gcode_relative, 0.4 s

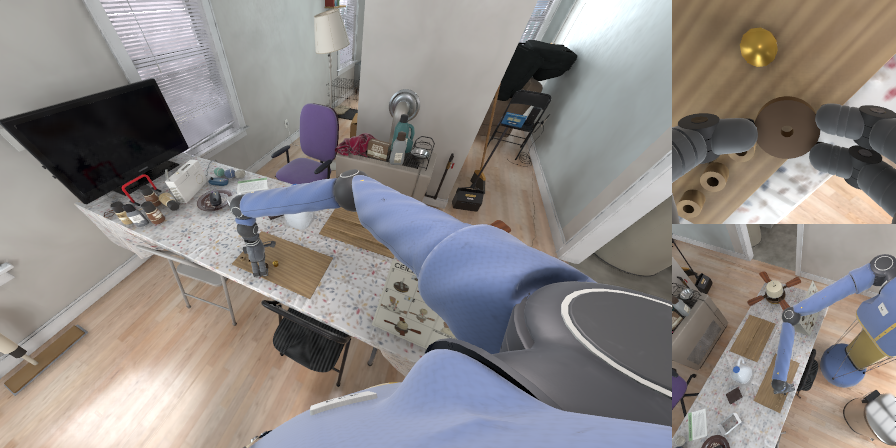R 818 48 787, -1 0 -100, -98 18 1, 37, tips 0 -30 158, 15 31 160, -15 30 160. Base. Head -23 46. Camera 134 -34 1698, 64 -27 -72, -39 -92 0

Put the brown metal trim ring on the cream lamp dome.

G91 G1 X-20.3 Y-62.2 Z30.4 A1.4 B-9.5 C-0.2 S22.9
